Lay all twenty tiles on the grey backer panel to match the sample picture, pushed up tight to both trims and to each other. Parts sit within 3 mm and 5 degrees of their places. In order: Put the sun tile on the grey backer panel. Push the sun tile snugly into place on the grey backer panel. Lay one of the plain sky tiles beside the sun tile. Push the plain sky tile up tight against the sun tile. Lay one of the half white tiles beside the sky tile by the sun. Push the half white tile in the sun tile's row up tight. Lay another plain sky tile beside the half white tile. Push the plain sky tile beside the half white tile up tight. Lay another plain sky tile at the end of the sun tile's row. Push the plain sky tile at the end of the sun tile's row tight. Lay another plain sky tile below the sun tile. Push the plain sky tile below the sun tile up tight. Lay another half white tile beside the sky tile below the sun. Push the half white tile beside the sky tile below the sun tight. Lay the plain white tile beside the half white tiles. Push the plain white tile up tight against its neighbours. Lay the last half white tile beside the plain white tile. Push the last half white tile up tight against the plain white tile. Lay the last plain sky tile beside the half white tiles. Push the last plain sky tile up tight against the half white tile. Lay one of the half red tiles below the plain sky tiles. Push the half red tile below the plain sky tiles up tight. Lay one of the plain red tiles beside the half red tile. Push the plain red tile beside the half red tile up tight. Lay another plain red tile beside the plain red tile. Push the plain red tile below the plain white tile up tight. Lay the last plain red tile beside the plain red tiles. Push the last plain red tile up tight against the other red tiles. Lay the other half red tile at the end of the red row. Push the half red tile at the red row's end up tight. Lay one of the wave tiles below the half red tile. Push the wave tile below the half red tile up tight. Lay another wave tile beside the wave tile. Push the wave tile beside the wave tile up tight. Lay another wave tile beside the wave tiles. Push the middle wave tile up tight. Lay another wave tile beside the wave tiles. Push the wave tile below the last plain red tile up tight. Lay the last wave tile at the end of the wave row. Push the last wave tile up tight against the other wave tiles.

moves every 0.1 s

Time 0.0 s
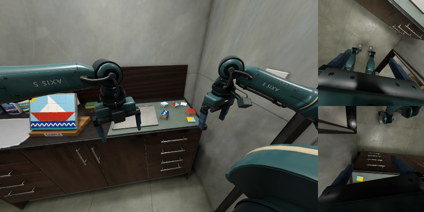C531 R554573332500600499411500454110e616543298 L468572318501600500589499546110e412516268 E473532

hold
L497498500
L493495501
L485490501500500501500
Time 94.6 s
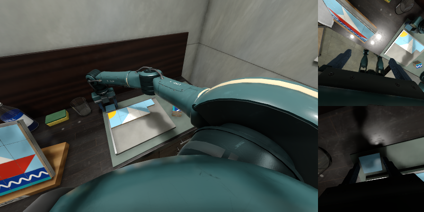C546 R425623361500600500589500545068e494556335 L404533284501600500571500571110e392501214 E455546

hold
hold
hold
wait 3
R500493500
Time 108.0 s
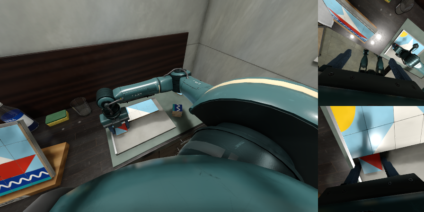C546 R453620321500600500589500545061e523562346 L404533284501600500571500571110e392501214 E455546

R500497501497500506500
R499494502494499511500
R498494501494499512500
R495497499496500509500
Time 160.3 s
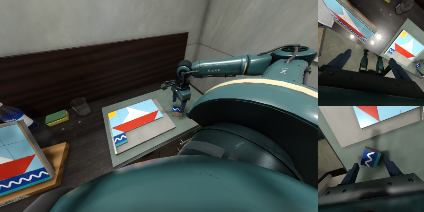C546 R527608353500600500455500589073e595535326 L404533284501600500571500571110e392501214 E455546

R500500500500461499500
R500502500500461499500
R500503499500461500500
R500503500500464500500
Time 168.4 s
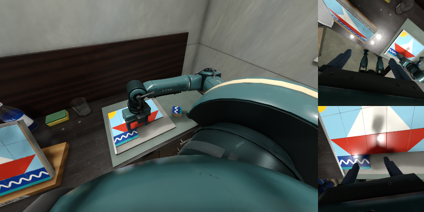C546 R475613320489599494582513556073e554561346 L404533284501600500571500571110e392501214 E455546

R548494529505479493500
R551497531504478493500
R550499531503478495500
R550500531501478497500
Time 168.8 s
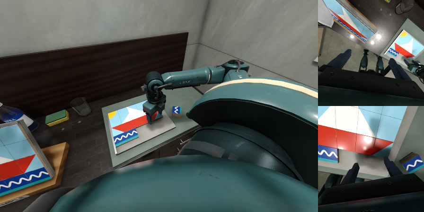C546 R499611335499600500558500582073e574550341 L404533284501600500571500571110e392501214 E455546

R549500530500478499500
R548500529500478500500
R543500527500480499500
R536500523500483499500
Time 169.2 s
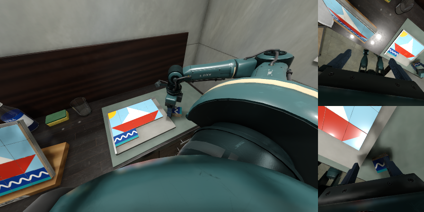C546 R519611348500600500529500596073e590539331 L404533284501600500571500571110e392501214 E455546

R525500515500488500500
R515500509500493500500
R507500504
R502500501
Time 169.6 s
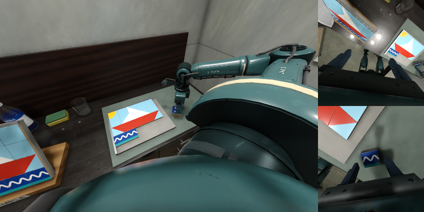C546 R527611352500600500517500599073e594535327 L404533284501600500571500571110e392501214 E455546

hold
hold
hold
R500506500
R500511500
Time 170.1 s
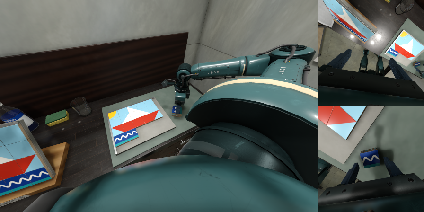C546 R527612352500600500517500599073e594535327 L404533284501600500571500571110e392501214 E455546

R500513500
R500512500
R500509500
R500507500
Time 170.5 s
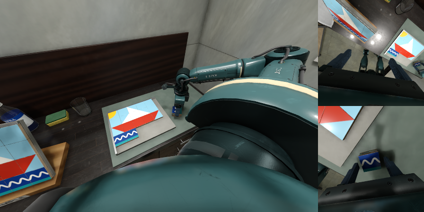C546 R527617352500600500517500598073e593536328 L404533284501600500571500571110e392501214 E455546

R500505500
R500503500
hold
hold
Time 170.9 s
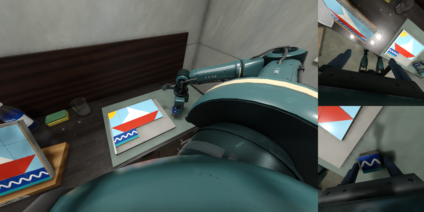C546 R527618352500600500517500598073e593536328 L404533284501600500571500571110e392501214 E455546

R500500499500500500472
hold
hold
hold
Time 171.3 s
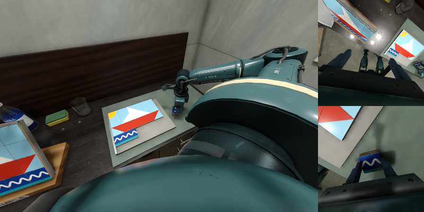C546 R527618352500600500517500598055e593536328 L404533284501600500571500571110e392501214 E455546

hold
hold
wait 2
R500495500
R499490500
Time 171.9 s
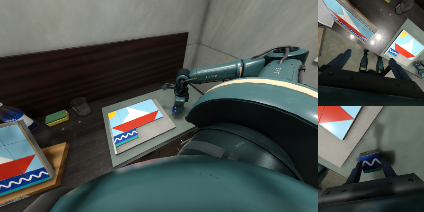C546 R527617352500600500517500598054e593536328 L404533284501600500571500571110e392501214 E455546

R494489497500503500500
R488492492500507500500
R477496484500514500500
R466499476500521500500
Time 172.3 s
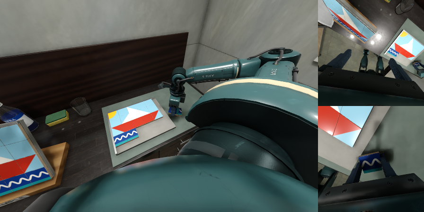C546 R520614347500600500533500594054e591538330 L404533284500600500571500571110e392501214 E455546

R457500470501525500500
R453500467500528501500e464527524
R450500465500530501500e456528525
R452500467500530501500e451527522
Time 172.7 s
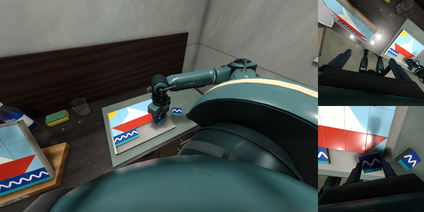C546 R499614332500600500569500573054e576550340 L404533284500600500571500571110e392501214 E455546

R456500469500527501500
R462500472500523501500
R473501481500517500500
R484501489499511500500
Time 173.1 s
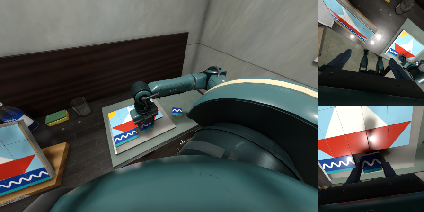C546 R485614322501600500587499549054e557560346 L404533284501600500571500571110e393501214 E455546

R493501495499505501500
hold
R500500500500500500500
R500500500
hold
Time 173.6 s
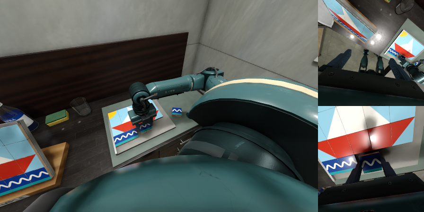C546 R484614321500600500589500546054e555561346 L404533284501600500571500571110e392501214 E455546

hold
R500504500
R500509499
R500510500
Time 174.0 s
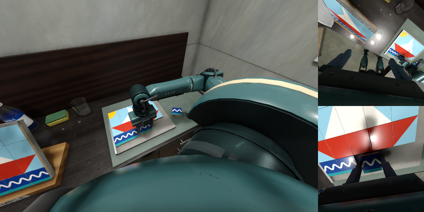C546 R484616321500600500589500546054e555562346 L404533284501600500571500571110e392501214 E455546

R499510501
R499507502
R499504502
R499503502
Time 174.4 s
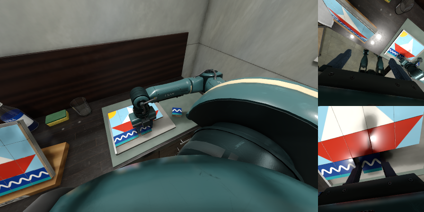C546 R483620322500600499589500546054e555563345 L404533284501600500571500571110e392501214 E455546

R499502502501500500510
R499501502501500500507
hold
hold
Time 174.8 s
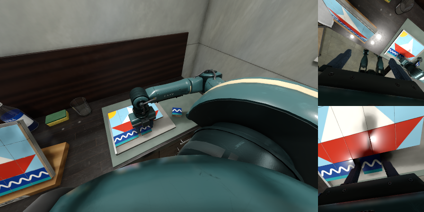C546 R483620322500600500589500546061e554563345 L404533284501600500571500571110e392501214 E455546

R500499500499500501500
R500497500497500506500
R500495500495500511500
R498495499494500512500
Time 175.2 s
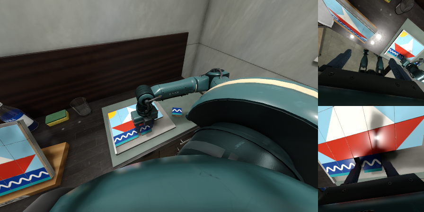C546 R483619322489599495588512546061e560561344 L404533284501600500571500571110e392501214 E455546

R495497499495500510500
R492498498
R491499496
R492500497
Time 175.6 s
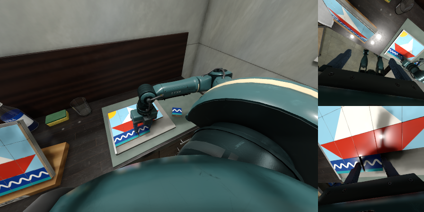C546 R480618321483598491587519545061e562561344 L404533284501600500571500571110e392501214 E455546

R494501498
hold
R499500500
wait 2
R501496501
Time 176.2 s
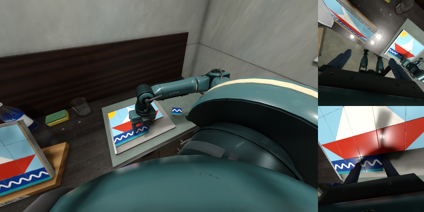C546 R479618320483598492587519545062e560562344 L404533284501600500571500571110e392501214 E455546

R503492502500500500511
R504491502500499499500
R505493503501498499500
R513494508503493497500
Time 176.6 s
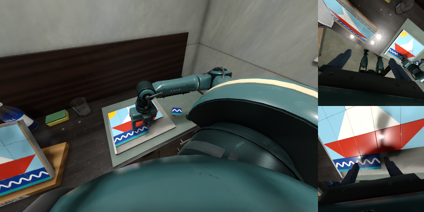C546 R480615321484598492587518546073e562560344 L404533284501600500571500571110e392501214 E455546

R523494514504487495500
R534496522505481494500
R543499527506476493500
R547500530505472493500
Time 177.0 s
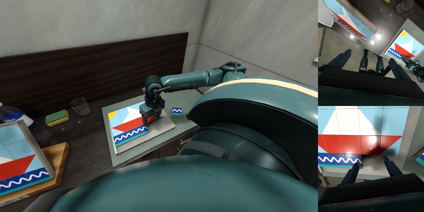C546 R494613331494600497571507570073e572553342 L404533284501600500571500571110e392501214 E455546

R548500531504471494500
R549500532503471496500
R548500530501471498500
R544500527500473499500
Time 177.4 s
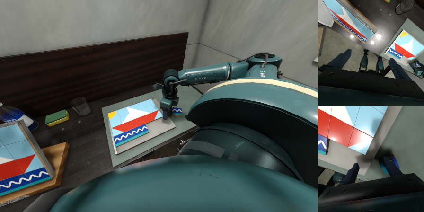C546 R513613343500600500540500591073e588541333 L404533284501600500571500571110e392501214 E455546

R536500523500478499500
R525500517500484499500
R515500510500490500500
R507500504501495500500
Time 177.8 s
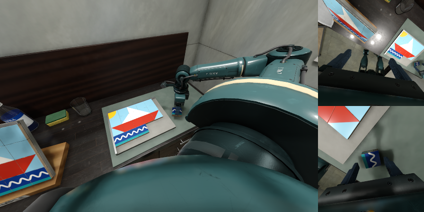C546 R527613352500600500511500599073e594535327 L404533284501600500571500571110e392501214 E455546

hold
hold
hold
hold
R499505500
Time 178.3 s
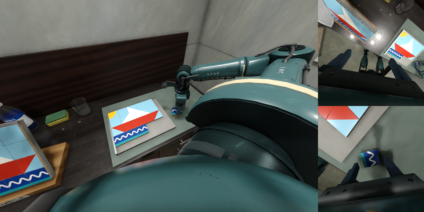C546 R528613352500600500509500600073e594535327 L404533284501600500571500571110e392501214 E455546

R499511500
R500512500
R500511500
R500510500500501500500
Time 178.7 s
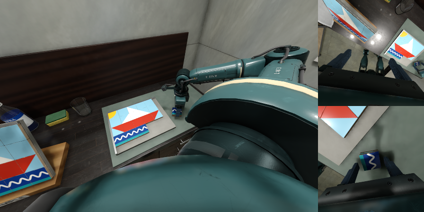C546 R527618352500600500510500600073e593536328 L404533284501600500571500571110e392501214 E455546

R500508500
R500505500
hold
R500501500
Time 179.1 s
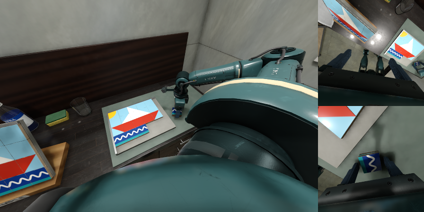C546 R527620352500600500510500599073e593537329 L404533284501600500571500571110e392501214 E455546

R500501500500500500473
hold
hold
hold
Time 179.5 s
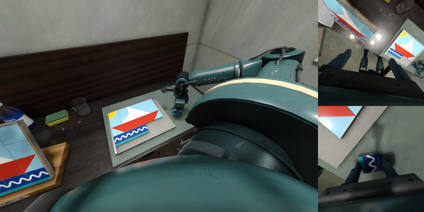C546 R527620352500600500510500599055e593537329 L404533284501600500571500571110e392501214 E455546

hold
hold
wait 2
R500496500
R499492500
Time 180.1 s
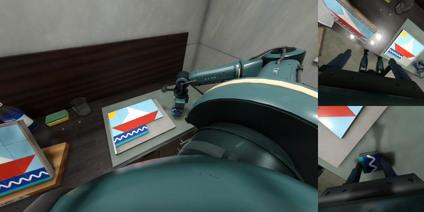C546 R527620352500600500510500599054e593537329 L404533284501600500571500571110e392501214 E455546

R494488496500497500500
R488486489500494500500
R477489479500488500500
R466493470500483500500
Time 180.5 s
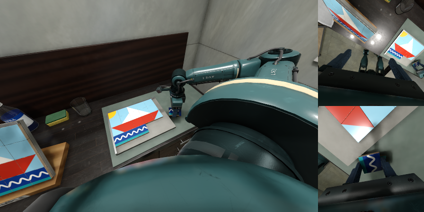C546 R520614345500600501497499600054e591538330 L404533284500600500571500571110e392501214 E455546

R458497465500480499500
R454500461500477500500e463528525
R457501462499478500500
R462500467499481500500
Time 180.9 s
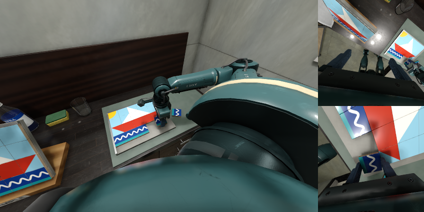C546 R501614329500600500464500593054e577550340 L404533284500600500571500571110e392501214 E455546

R473501476500487500500
R484501486500492500500
R492501493
hold
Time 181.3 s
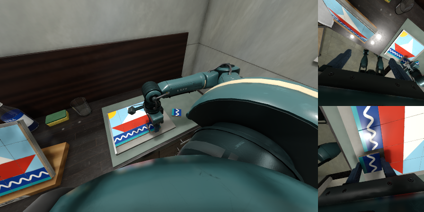C546 R495615323500600500454500589054e566556344 L404533284501600500571500571110e392501214 E455546

hold
hold
hold
R499503500502499500500
R499507500503499499500
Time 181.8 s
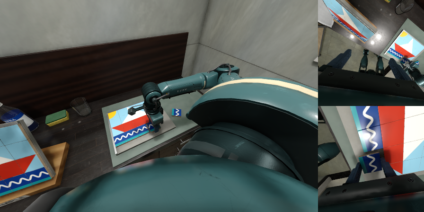C546 R494616323501600502454499589054e566556344 L404533284501600500571500571110e392501214 E455546

R499509499
R499509499
R498507499
R497505499
